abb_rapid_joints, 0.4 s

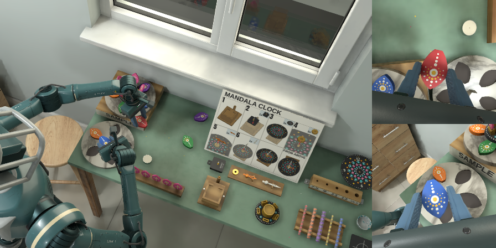R joints 34 25 -38 116 -114 77 -21, 420 8 162, 14 74 -66, 98 -20 0, 43. L joints 75 3 -66 46 -106 86 -47, 601 5 123, 2 -25 -97, -100 -7 0, 42. Torso joints 365. Base. Camera -33 -705 1759, 40 30 -87, 68 -73 7
T_ROB_R: MoveAbsJ [34.2,24.8,-37.9,115.6,-114.1,77.1,-21.2], vmax, fine, tool0;
T_ROB_R: g_MoveTo 42.6;
T_ROB_L: MoveAbsJ [74.8,3.4,-66.1,46.4,-106.2,85.5,-47.3], vmax, fine, tool0;
T_ROB_L: g_MoveTo 42.4;
Set_torso [364.7];
Set_base [0.0,0.0,0.0];

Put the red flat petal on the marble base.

T_ROB_R: MoveAbsJ [23.0,24.9,-40.7,119.4,-134.8,68.8,-7.8], vmax, fine, tool0;
T_ROB_R: g_MoveTo 31.3;
T_ROB_L: g_MoveTo 30.9;
